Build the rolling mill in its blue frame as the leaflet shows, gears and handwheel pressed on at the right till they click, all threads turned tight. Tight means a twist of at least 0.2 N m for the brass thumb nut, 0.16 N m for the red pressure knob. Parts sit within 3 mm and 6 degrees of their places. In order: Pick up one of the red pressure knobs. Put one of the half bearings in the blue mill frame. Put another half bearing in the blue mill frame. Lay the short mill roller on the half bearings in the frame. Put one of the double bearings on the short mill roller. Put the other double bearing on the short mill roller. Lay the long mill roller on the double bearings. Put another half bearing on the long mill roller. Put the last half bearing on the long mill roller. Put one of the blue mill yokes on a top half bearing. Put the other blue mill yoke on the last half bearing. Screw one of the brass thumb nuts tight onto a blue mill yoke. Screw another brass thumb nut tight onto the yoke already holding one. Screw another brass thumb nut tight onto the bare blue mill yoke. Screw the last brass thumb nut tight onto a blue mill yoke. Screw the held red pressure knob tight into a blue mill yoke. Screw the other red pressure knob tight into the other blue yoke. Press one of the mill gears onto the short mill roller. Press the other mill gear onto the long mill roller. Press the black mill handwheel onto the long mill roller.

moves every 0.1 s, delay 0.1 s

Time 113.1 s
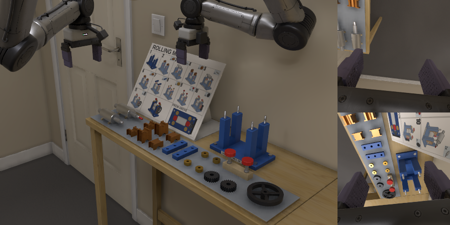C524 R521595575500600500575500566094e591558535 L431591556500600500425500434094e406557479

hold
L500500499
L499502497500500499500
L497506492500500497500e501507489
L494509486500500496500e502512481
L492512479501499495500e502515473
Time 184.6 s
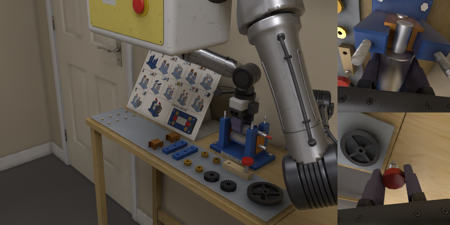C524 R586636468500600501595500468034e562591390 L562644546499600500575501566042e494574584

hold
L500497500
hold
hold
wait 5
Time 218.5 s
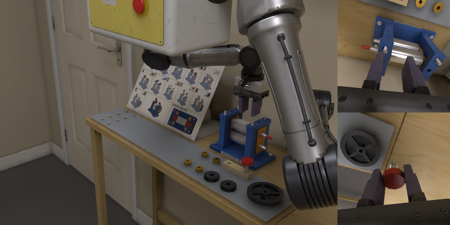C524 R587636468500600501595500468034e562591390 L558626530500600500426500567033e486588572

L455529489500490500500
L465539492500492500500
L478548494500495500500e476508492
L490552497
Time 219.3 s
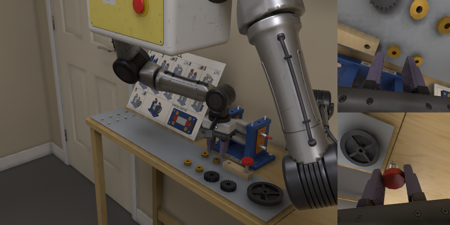C524 R586636468500600500595500468034e562591390 L539657526500600500417500556033e470596565

hold
hold
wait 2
L500506501
L500513501500499500500
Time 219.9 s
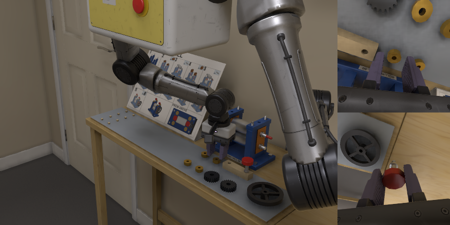C524 R587636468500600501595500468034e562591390 L539659526500600500417500556033e469596565

L500515500
L500512500
L500507500
L500503500
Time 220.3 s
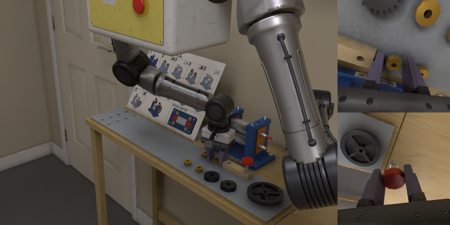C524 R587636468500600501595500468034e562591390 L539664526500600500417500555033e470597563

hold
hold
L500500500500500500467
hold
hold
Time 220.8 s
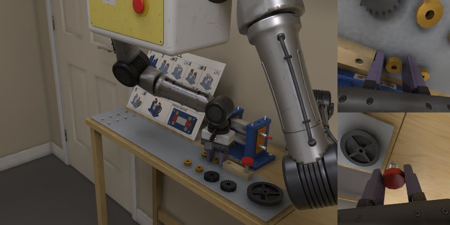C524 R587636468500600501595500468034e562591390 L539665526500600500417500555033e470597563

hold
hold
hold
L500498500
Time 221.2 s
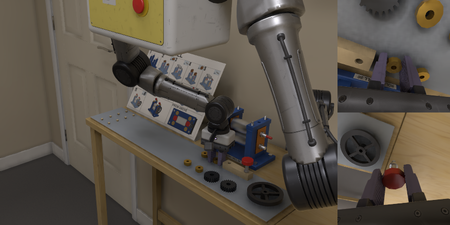C524 R587636468500600501595500468034e562591390 L539665526500600500417500555024e470597563

L500488500
L500476500e500495510
L500462501
L501452501
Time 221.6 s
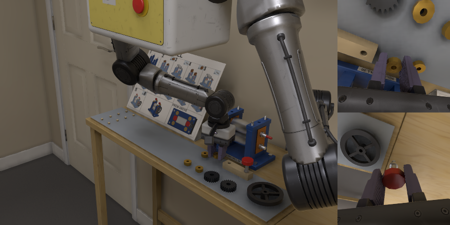C524 R587636468500600501595500468034e562591390 L539655526501600500417500555024e469595566

L502448500
L505447501500499501500e510493511
L516452506500497501500e519492509
L529460510500494500500e528493504
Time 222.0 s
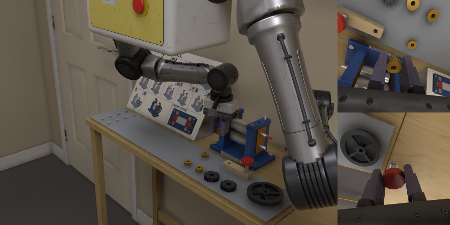C524 R586637468500600501595500468034e562591390 L541636527500600500416500555024e471593569

L541472513500492500500e535493499
L547482515500491500500
L550487517500491500500
L551488517500491500500
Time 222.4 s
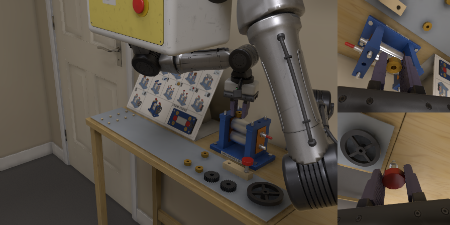C524 R586636468500600501595500468034e562591390 L561625533500600500410500543024e488589569

L549491516500491500500
L544496514500492499500
L528507510501495499500
L511516504
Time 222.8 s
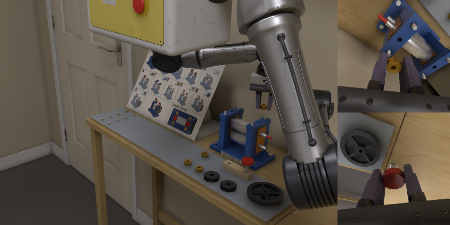C524 R587636468500600501595500468034e562591390 L578622539500600500406500533024e500585566

L501514500
hold
hold
L499500501500499500500
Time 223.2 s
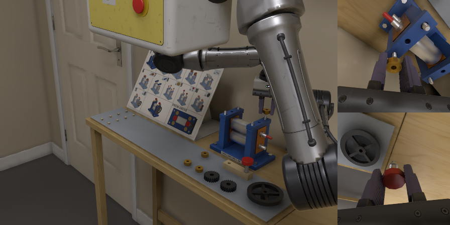C524 R587636468500600501595500468034e562591390 L579627540500600501405500532024e502586565

hold
L500500500
hold
hold
L500504500
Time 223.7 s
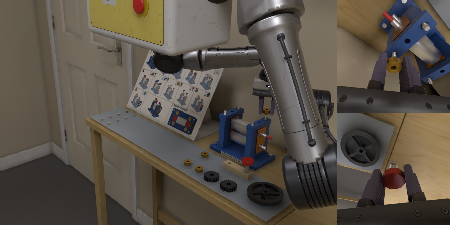C524 R587636468500600501595500468034e562591390 L579627540500600501405500532024e502586564

L500507500500501500500e500499501
L500508499e500499501
L500506500
L500506500
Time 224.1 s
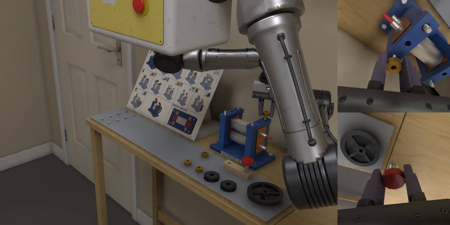C524 R586636468500600501595500468034e562591390 L579629539500600501405500532024e502585565

L500507500
hold
hold
hold
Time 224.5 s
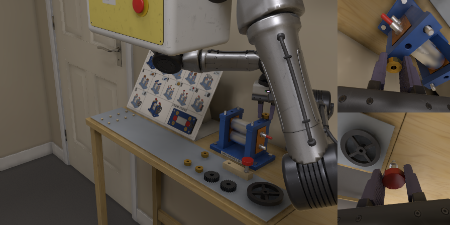C524 R586636468500600501595500468034e562591390 L579631540500600501405500532024e501586564

L501501499500522500500
L501501499500543500500
L501501499500553500500
L501501500500554500500
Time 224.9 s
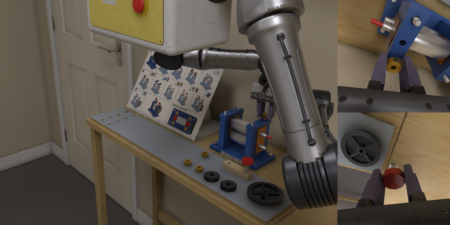C524 R586636468500600501595500468034e562591390 L579631540500600501425500566024e502584567

L501501500500554500500e509482518
L501500500500555500500
L501500500500554500500
L501500500500554500500
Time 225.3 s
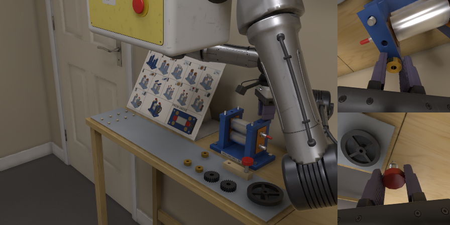C524 R586637468500600501595500468034e562591390 L579631540500600500495500600024e506577574

L501500500500555500500
L501500500501554500500
L501500500501554500500
L501500500500554501500e511481509
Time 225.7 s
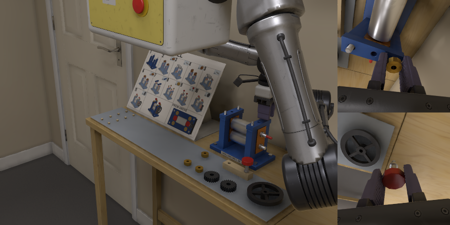C524 R586636468500600501595500468034e562591390 L579631539500600500574500568024e510569580

L501500500500554500500
L501499500501554500500
L501499500501554500500
L501499500500551500510
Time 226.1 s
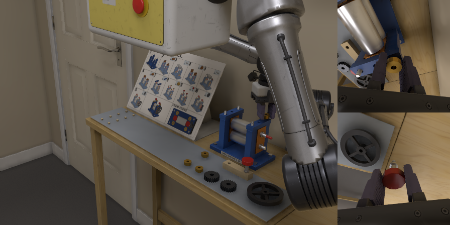C524 R586636468500600501595500468034e562591390 L579631539500600501600500505024e513563582

L501499500500532500509
L501499500500509500500
L501499500500481500500
L500500500500459500500
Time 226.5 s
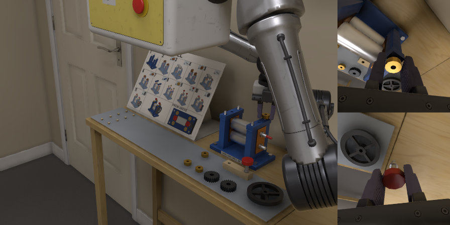C524 R587636468500600501595500468034e562591390 L579630540500600500598500478033e514560583

L499501500500449500500e493512496
L500500500500448500500
L501500500500448500500
L500500499500448500500
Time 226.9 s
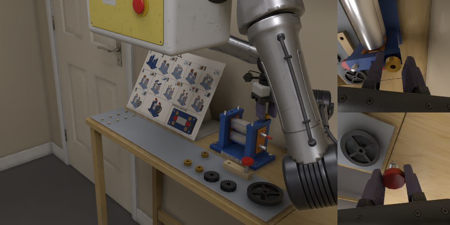C524 R587636468500600501595500468034e562591390 L579631540500600500586500551033e511566581

L499500499501448500500
L500500500501448499500
L500501500500449499500
L500501500500448500500e493514491
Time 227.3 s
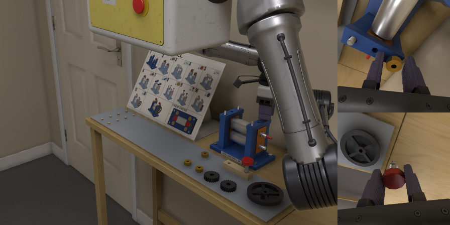C524 R587636468500600501595500468034e562591390 L579631539500600501536499593033e508571578

L500500500500448500500
L501499500500448499500
L500500500500448500500
L499501500500448500500
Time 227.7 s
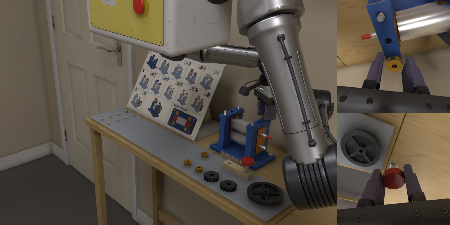C524 R586636468500600501595500468034e562592390 L579630539500600500452500588033e504580572

L500501500500448500500e493514485
L500500499500449499500
L500500500500449499500
L500500500500448500500
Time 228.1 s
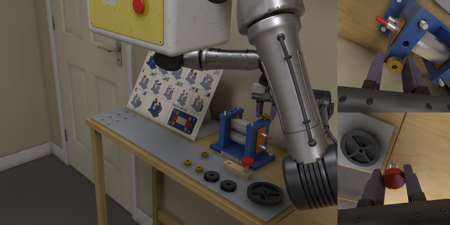C524 R587636468500600501595500468034e562591390 L579631540500600500405500531033e501586564

L500500500500448500500
L500500500500452500482e496511481
L500500499500469500500
L500500500501492500500
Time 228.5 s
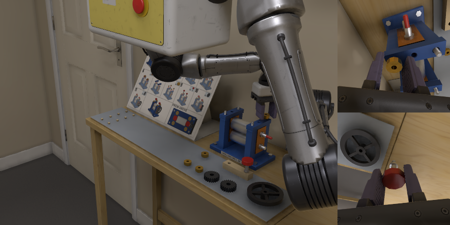C524 R586636468500600501595500468034e562591390 L579631539500600500405500467033e500591557

L500500500501520500500
L500500500500542500500
L501500501500553500500
L501500501500555500500e507483524
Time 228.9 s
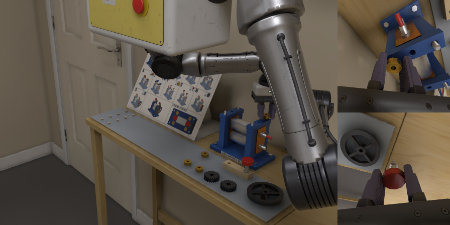C524 R586636468500600501595500468034e562591390 L579631539500600501401500516024e501587562

L501500501500555500500
L501500501500555500500
L502500501500555500500
L502500501500555500500
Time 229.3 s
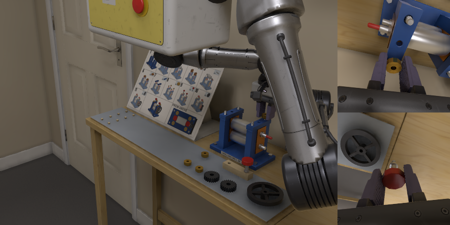C524 R586637468500600501595500468034e562591390 L579631539500600500435500576024e503582569

L502500501500555500500e510481516
L502500500500555500500
L503500500500555500500
L503500500501556500500
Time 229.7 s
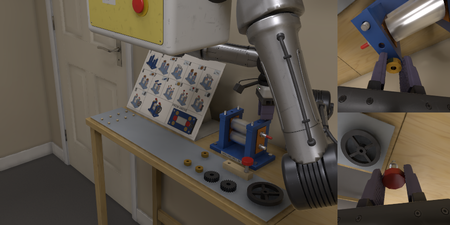C524 R586637468500600501595500468034e562591390 L578631540500600500518500598024e507573577

L503500499500556500500
L502500499500555500500
L502500499500555500500e511482509
L502500498500555500500
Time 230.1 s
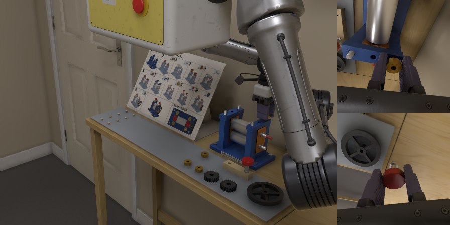C524 R586637468500600501595500468034e562591390 L579631540500600501577500563024e510569580

L502500498500555500500
L501500498500552500500
L501500498500533500500
L501500498500513500500
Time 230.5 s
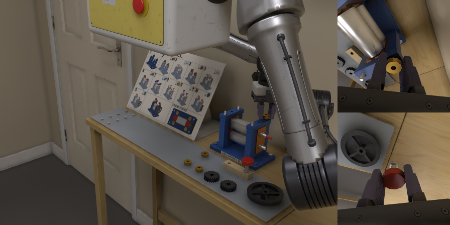C524 R587636468500600501595500468034e562591390 L579631540500600501600500491024e514561583

hold
hold
L501500498499501500510
L501500498499497500509
